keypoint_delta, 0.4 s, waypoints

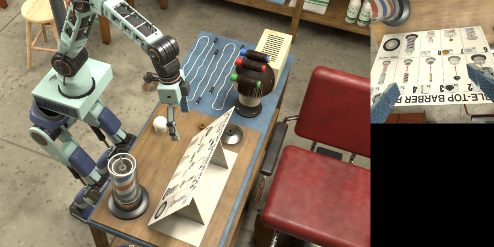R -4 1110 905, 17 98 -14, 23 10 97, 121. Base. Camera 1446, 1 77 63, 100 -1 0

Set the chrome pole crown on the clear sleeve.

R625517565540500505419509506 B500500500
